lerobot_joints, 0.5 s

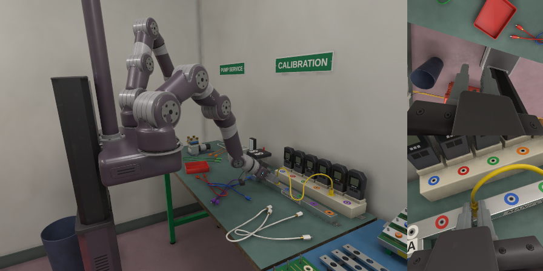R joints -24 61 55 43 -132 41 161, 602 -59 54, 82 -16 -55, -19 -98 0, 12. L joints 42 24 -12 135 1 33 -36, 292 397 307, 1 0 -100, 10 -99 0, 23. Torso joints 819. Base. Camera -95 -831 533, 40 88 -25, 90 -42 -5
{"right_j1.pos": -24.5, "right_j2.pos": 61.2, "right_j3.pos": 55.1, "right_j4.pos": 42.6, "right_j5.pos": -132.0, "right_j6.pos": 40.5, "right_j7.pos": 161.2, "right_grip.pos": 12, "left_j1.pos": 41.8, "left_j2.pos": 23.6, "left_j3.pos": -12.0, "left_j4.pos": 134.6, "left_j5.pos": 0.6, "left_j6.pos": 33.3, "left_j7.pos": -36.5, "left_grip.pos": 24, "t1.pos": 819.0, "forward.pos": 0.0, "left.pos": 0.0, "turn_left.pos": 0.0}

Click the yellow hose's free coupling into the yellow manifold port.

{"right_j1.pos": -24.2, "right_j2.pos": 62.6, "right_j3.pos": 54.1, "right_j4.pos": 42.2, "right_j5.pos": -130.9, "right_j6.pos": 38.6, "right_j7.pos": 160.0, "right_grip.pos": 0, "left_j1.pos": 41.6, "left_j2.pos": 23.6, "left_j3.pos": -12.1, "left_j4.pos": 134.5, "left_j5.pos": 0.5, "left_j6.pos": 33.6, "left_j7.pos": -36.3, "left_grip.pos": 24, "t1.pos": 817.9, "forward.pos": 0.0, "left.pos": 0.0, "turn_left.pos": 0.0}
